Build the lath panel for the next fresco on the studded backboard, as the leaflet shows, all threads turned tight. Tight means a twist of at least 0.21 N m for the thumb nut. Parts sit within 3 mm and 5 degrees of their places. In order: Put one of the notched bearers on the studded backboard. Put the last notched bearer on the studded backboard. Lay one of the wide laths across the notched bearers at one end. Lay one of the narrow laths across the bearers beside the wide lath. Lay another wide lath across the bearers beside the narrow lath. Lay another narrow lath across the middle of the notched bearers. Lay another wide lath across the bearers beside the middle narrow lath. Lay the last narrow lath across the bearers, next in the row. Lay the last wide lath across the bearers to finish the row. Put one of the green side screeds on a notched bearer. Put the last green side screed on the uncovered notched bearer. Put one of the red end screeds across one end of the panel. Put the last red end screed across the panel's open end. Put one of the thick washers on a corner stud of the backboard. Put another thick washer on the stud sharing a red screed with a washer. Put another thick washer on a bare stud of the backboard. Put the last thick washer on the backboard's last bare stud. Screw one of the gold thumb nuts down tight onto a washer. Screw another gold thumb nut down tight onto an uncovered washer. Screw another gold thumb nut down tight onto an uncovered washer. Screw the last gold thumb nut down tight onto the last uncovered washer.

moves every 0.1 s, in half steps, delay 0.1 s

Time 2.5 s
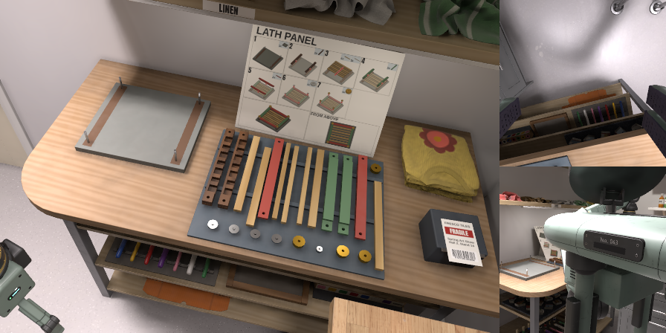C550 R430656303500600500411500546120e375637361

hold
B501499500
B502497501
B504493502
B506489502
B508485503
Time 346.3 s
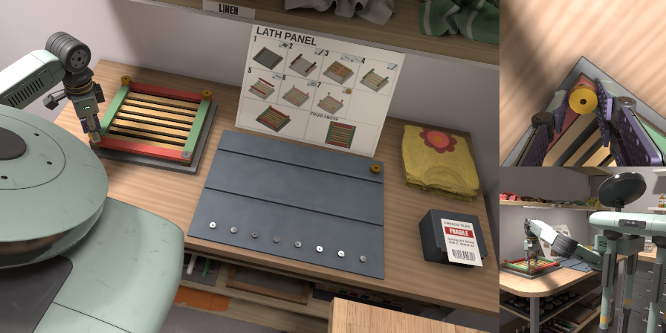C550 R415699436500600500454500589029e368654360

hold
hold
R501502502500526500500
R501502502500570500500e490536517
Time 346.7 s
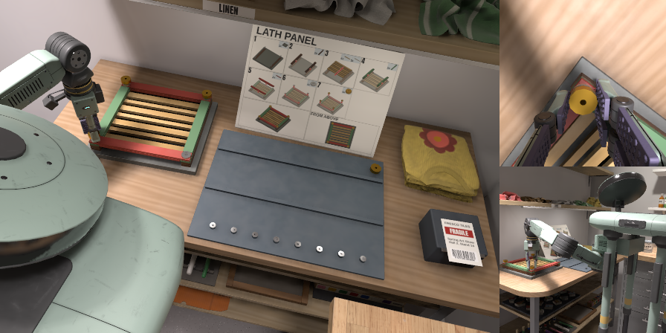C550 R415699436500600500461500592028e368654360

R501500502500600500500
R503500501500614500500e491536515
R503500501499612498500e496516506
R503500501499614498500e499506503
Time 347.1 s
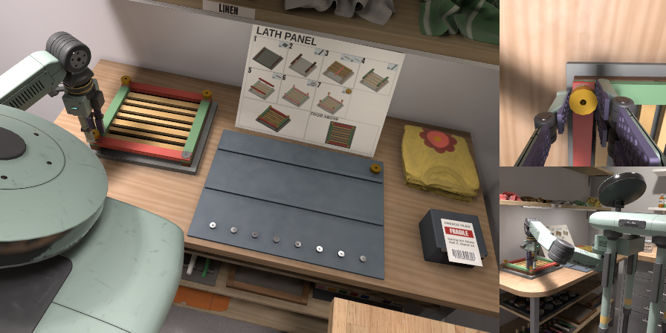C550 R415699436499600500526500596027e366660363

R503500501500614500500e500500500
R503500501500614500500e501492497
R503500501499614498500e498504501
R502500499499614498500e500500500
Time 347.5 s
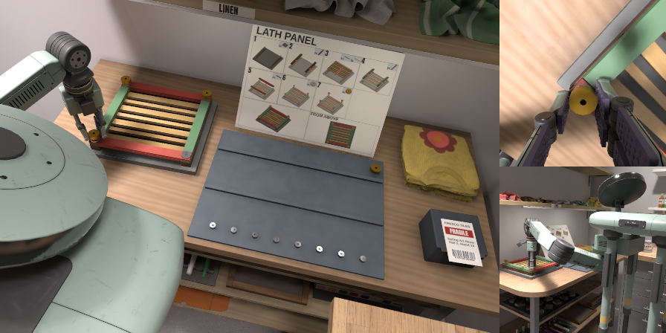C550 R415699436500600500589500545027e366660363

R502500499500612500500e501502502
R502500499500614500500e500500500
R502500499500614500500e499506503
R502500499500616500500e500500500
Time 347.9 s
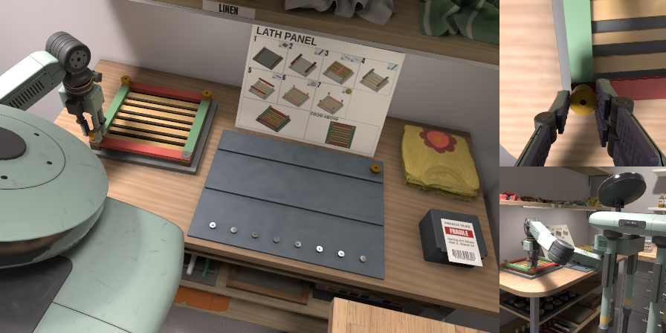C550 R415699436500600500590500456027e366661363

R502500499500614500500e501500502
R502500499500614500500e503490497
R502500499498614501500e502500504
R502500499498612501500e501498502
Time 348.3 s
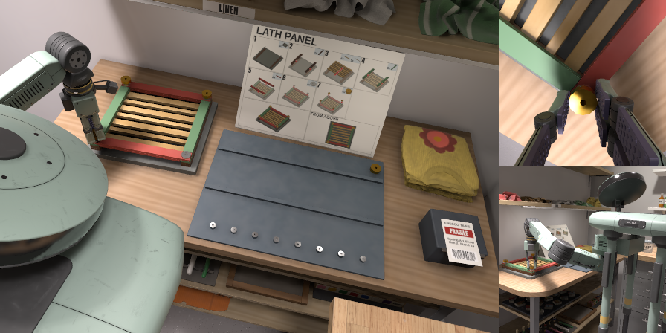C550 R415699436500600500527500404027e366661363

R500500500500612500500e499506503
R500500500500614500500e499500498
R500500500500612500500e499506503
R500500500500612500500e500500500
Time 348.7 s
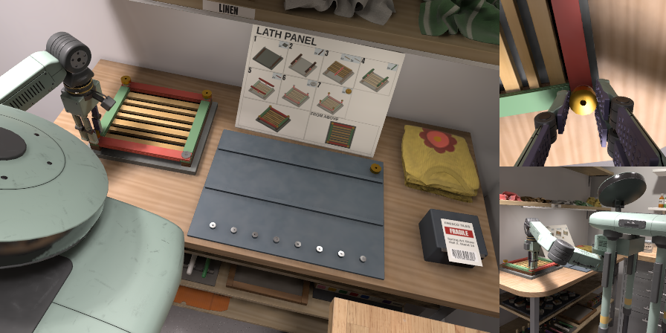C550 R415699436500600500457500410027e366661364

R500500500500612500500e501494497
R500500500500614500500e501494497
R500500500500614500500e501500502
R501500502500614500500e501500502
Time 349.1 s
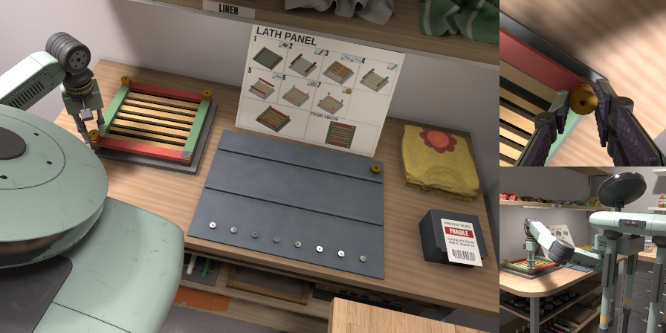C550 R415699436500600500404500471027e366661363

R501500502500588500510
R501500502500544500500
hold
hold
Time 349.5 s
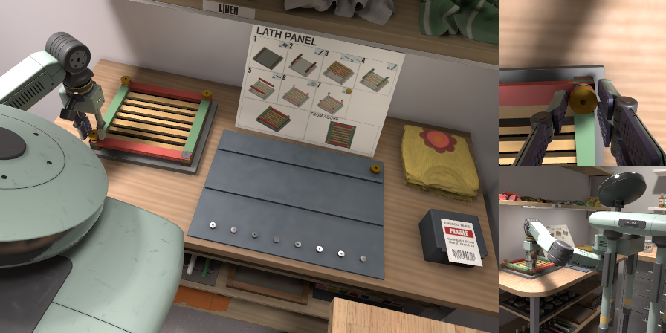C550 R415699436500600500402500521038e366662364

R500500500500476500500
R500500500500432500500
R500500500500398500500e511454480
R499500498500388500500
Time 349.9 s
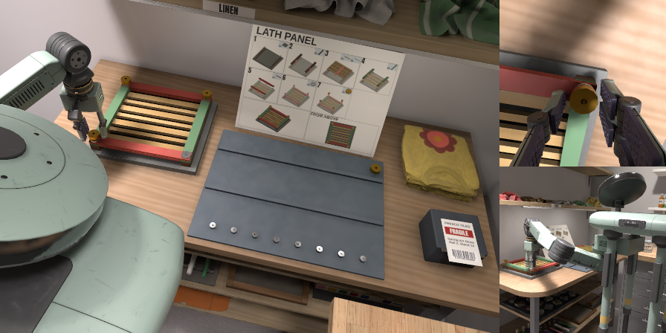C550 R416700436500600500402500478037e367657362

R499500498500388500500e507480491
R500500500500386500500e500500500
R501500502500386500500e499504503
R500498500500388500500e497508503
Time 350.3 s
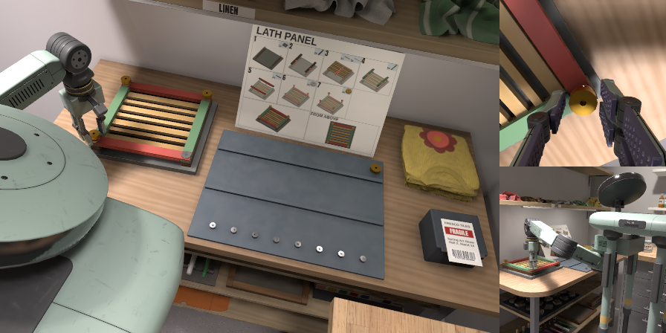C550 R415700436500600500442500419037e368654361

R500500500500388500500
R500500500500390500500e501496497
R500500500500386500500e499500498
R500500500500388500500e496508502
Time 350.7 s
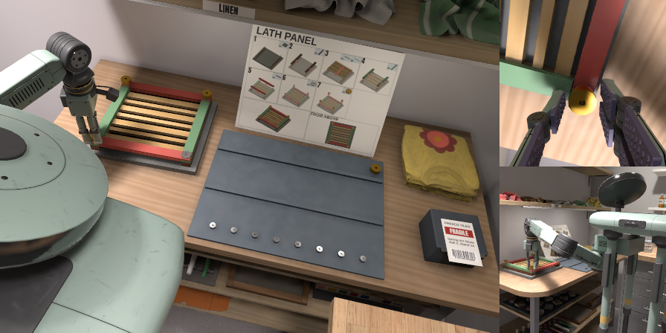C550 R416699436500600500520500402037e368654361

R498500501500386500500e498504501
R500500500500388500500e500502500
R500500500500388500500e501496497
R500500500500390500500e501496497
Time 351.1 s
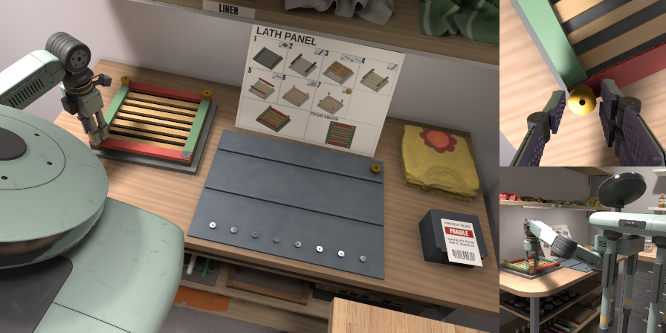C550 R415699436500600500586500450037e368655361

R500500500500388500500e498504501
R500500500500386500500e500500500
R500500500500388500500e499504503
R500500500500390500500e502496499
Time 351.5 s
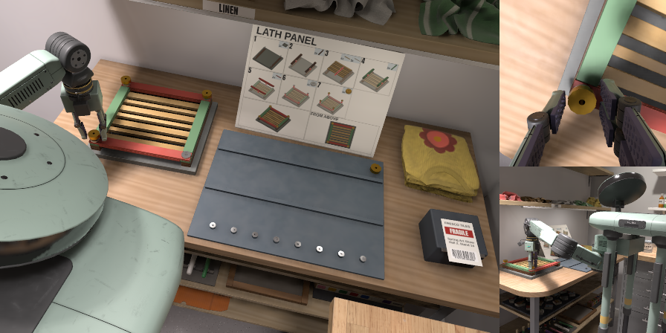C550 R415699436500600500595500530037e368654360

R500500500500388500500e500500500
R500500500500388500500e501500502
R500500500500388500500e501500502
R500500500500390500500e500506504
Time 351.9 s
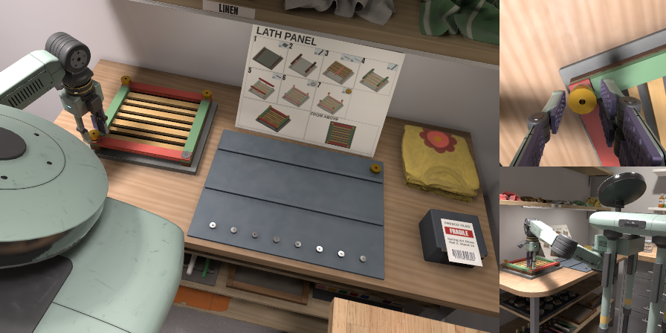C550 R415699436500600500542500591037e368655360

R500500500500388500500e500500500
R500500500500388500500e501498502
R500500500500412500500e501500502
R500500500500458500500
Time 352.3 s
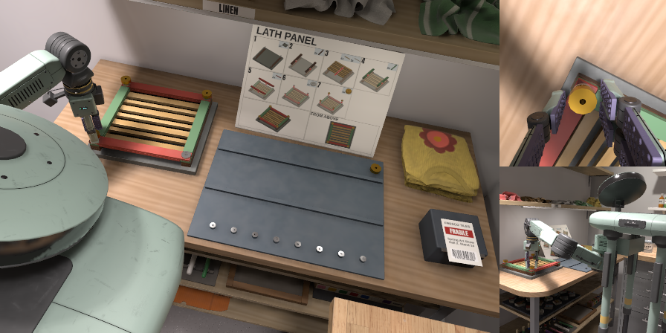C550 R415699436500600500458500591037e368655361

R500500500
hold
R500500500500500500500
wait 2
R500500500500500500481
hold
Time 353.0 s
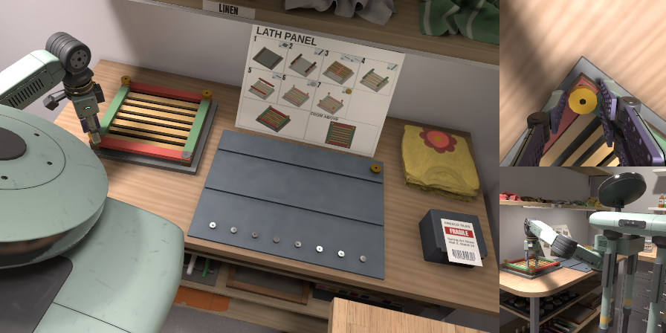C550 R415699436500600500453500588037e368654360

R500502500
hold
hold
hold
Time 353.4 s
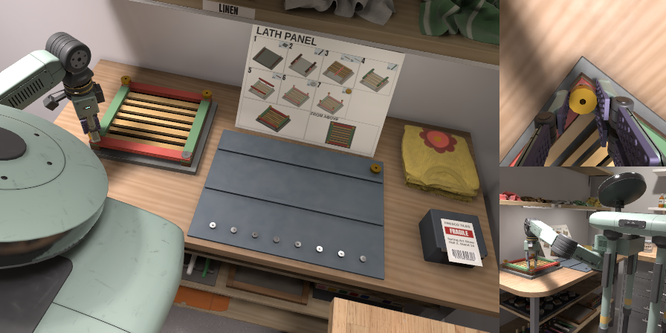C550 R415699436500600500453500588028e368654360

R500502500500526500500
R500502500500570500500
R500502500500600500500
R500502500500612500500e495526513
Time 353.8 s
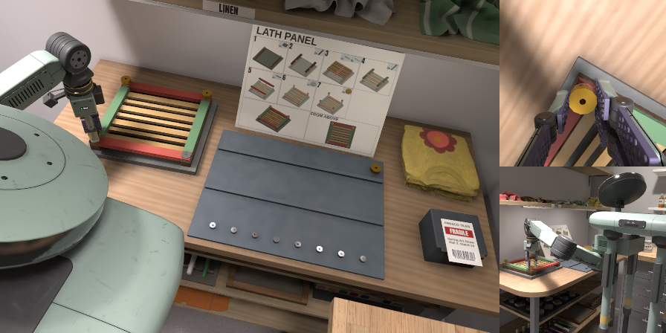C550 R415699436500600500484500599027e367659362

R500502500500612500500e497516508
R500500500500612500500e501500502
R500500500500612500500
R500500500500612500500e501500502
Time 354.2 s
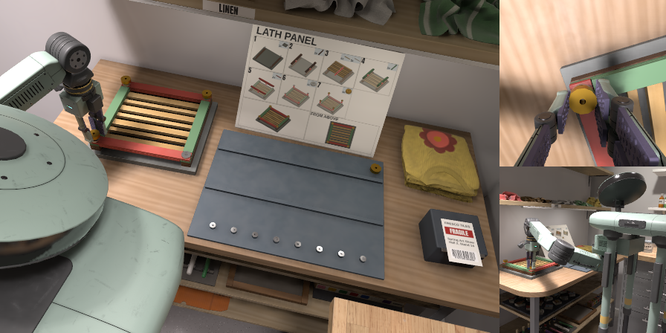C550 R415699436500600500554500584027e366661363

R500500500500614500500e502494499
R500500500500614500500e503490497
R501500502500614500500e500504504
R501500502500612500500e501498502
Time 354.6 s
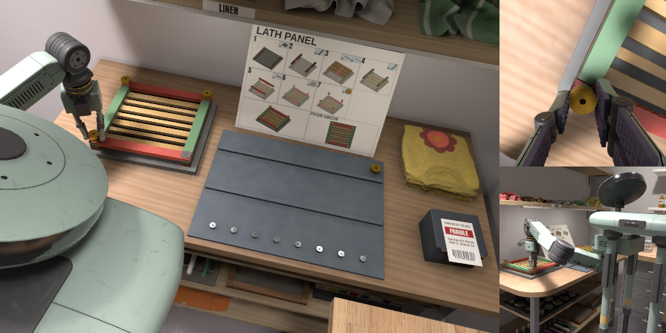C550 R415699436500600500599500517027e366661363

R503500501500610500500e500504504
R503500501500612500500e502496499
R503500501500616500500e499506503
R503500501500612500500e500500500
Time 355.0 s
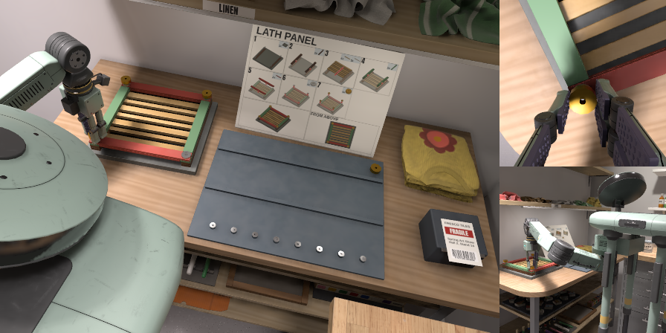C550 R415699436500600500573500431027e366661363

R503500501500616500500e501494497
R503500501500614500500e501494497
R502500499500614500500e500500500
R502500499500612500500e498504501
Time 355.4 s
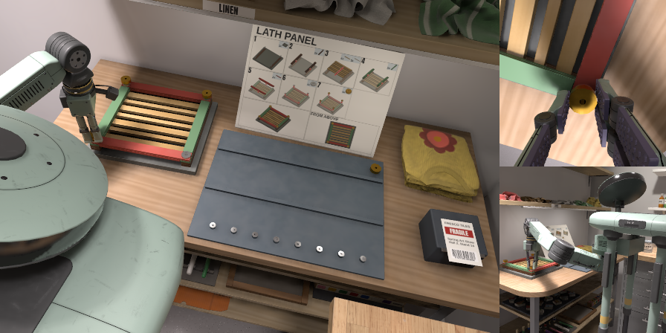C550 R415700436500600500507500400027e366661363

R502500499500612500500e499504503
R502500499500614500500e500500500
R502500499500614500500e500502500
R502500499500612500500e500502500
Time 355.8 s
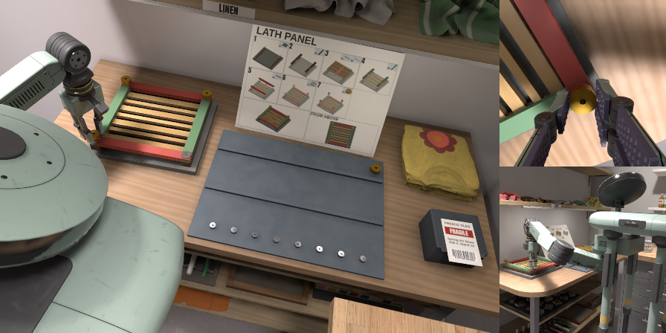C550 R415700436500600500431500428027e366661363

R502500499500614500500e501492497
R502500499500612500500e500500500
R502500499500590500510
R502500499500544500500
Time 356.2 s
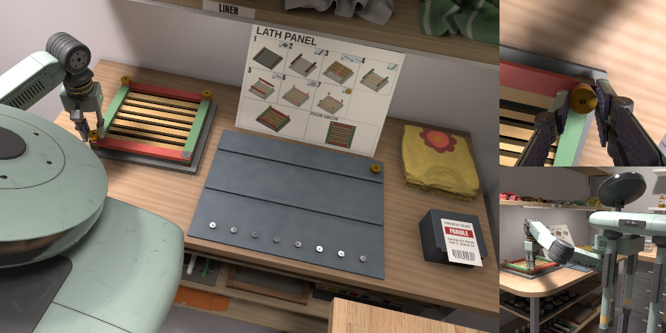C550 R415700436500600500400500502027e366661363

hold
hold
R500500500500474500500
R500500500500430500500
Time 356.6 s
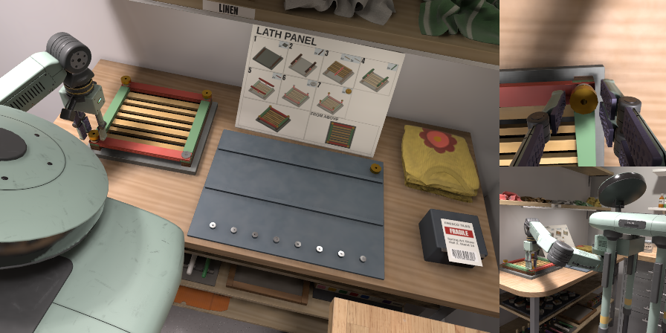C550 R415700436500600500402500522037e366663364

R500500500500400500500e510456481
R500500500500390500500
R500500500500386500500e507472486
R499500498500386500500e503488492
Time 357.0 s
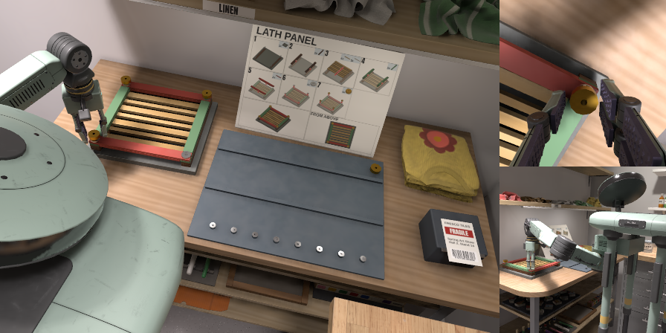C550 R416700436500600500409500459037e368655361

R500500500502386499500e497504499
R500500500502386499500e496508502
R500500500499386498500e498504501
R500500500499386498500e502496499
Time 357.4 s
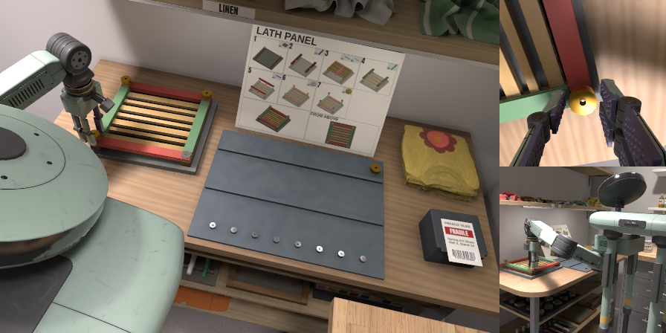C550 R415700436500600500469500405037e368655361

R500500500500388500500e502496499
R500500500500390500500e499504503
R500500500500388500500e500500500
R500500500500388500500e499504503
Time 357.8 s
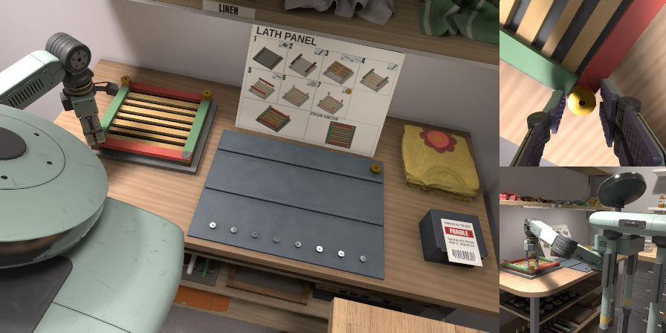C550 R415700436500600500550500413037e368655360

R500500500500388500500e502496499
R500500500500388500500e502498499
R500500500500386500500e500500500
R500500500500388500500e501502502
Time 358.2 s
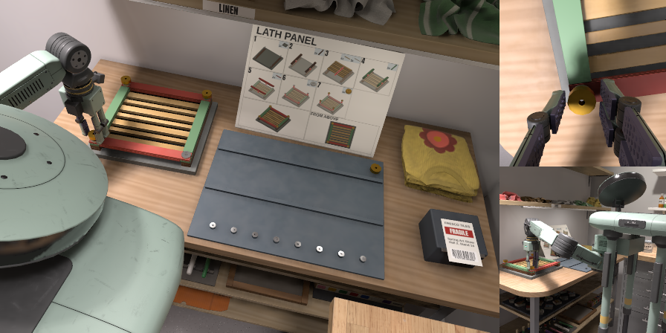C550 R415700436500600500598500479037e368654360

R500500500500386500500e499506503
R500500500500388500500e502496499
R500500500500390500500e500498500
R500500500500386500500e502496499
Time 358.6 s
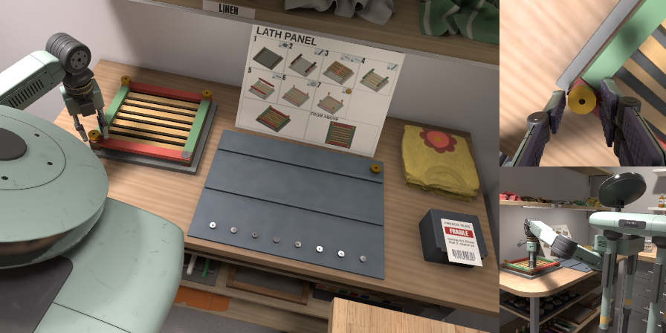C550 R415700436500600500576500565037e368654360

R500500500500386500500e499504503
R500500500500388500500e499504503
R500500500500390500500e501500502
R500500500500388500500e502496499
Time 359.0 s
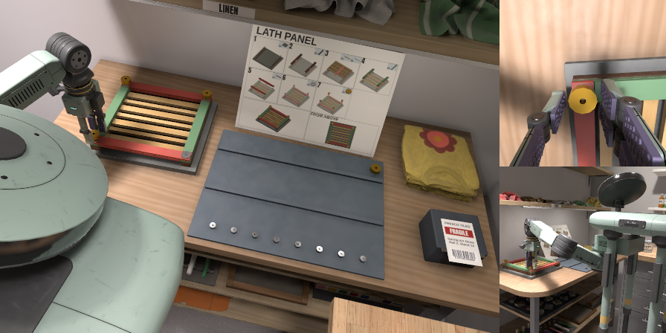C550 R415700436500600500502500600037e368654360

R500500500500412500500
R500500500500456500500
hold
hold
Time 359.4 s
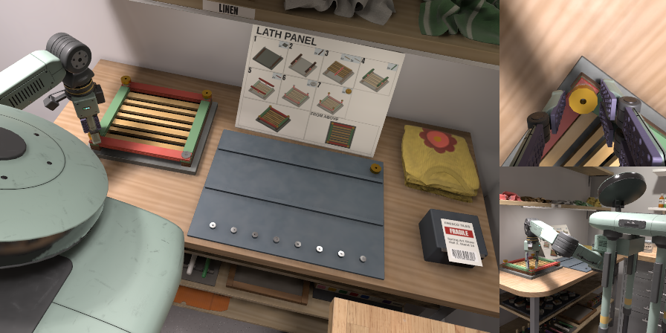C550 R415700436500600500453500588037e369652360

hold
R500500500500500500481
hold
hold
hold
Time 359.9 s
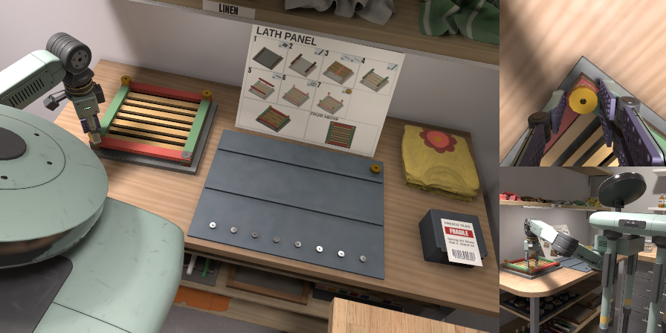C550 R415700436500600500453500588030e369652360

hold
hold
hold
hold
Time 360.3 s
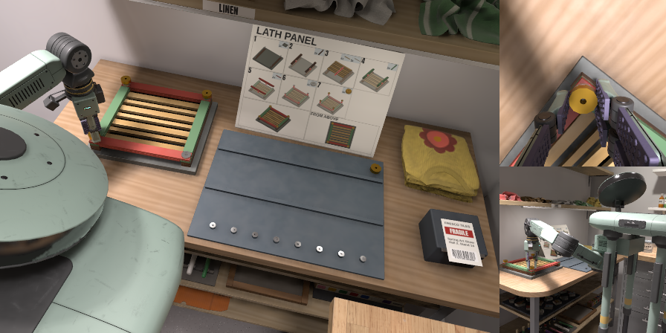C550 R415700436500600500453500588027e369652360

R500500500500526500500
R500500500500570500500
R500500500500600500500e487548521
R500500500500610500500
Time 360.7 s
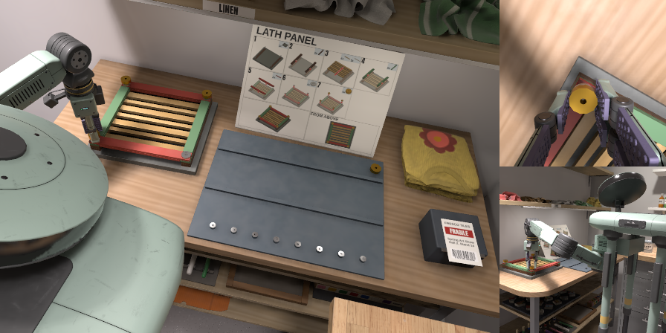C550 R415700436500600500484500599027e367658362

R500500500500614500500e495520509
R501500502500614500500e500504504
R501500502500612500500e500498500
R501500502500614500500e500506504
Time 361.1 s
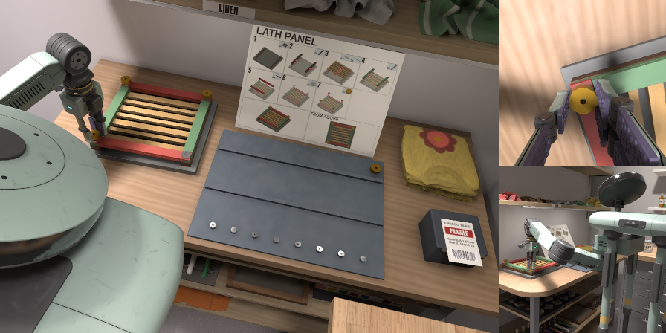C550 R415700436500600500562500578027e366661363

R501500502500612500500e501500502
R501500502500612500500e502494499
R501500502500612500500e502494499
R501500502500612500500e501500502
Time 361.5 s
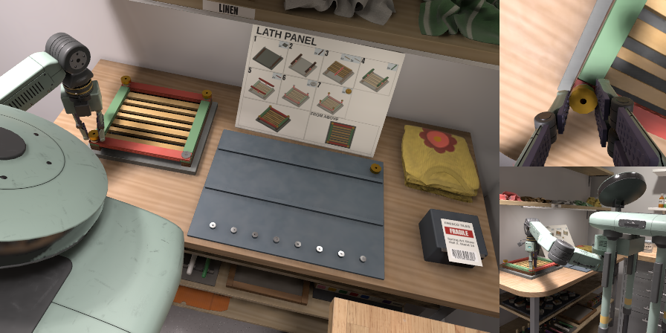C550 R415700436500600500600500507027e366661363

R503500501500614500500e500500500
R503500501500614500500e501500502
R503500501500614500500e501500502
R503500501500612500500e501500502
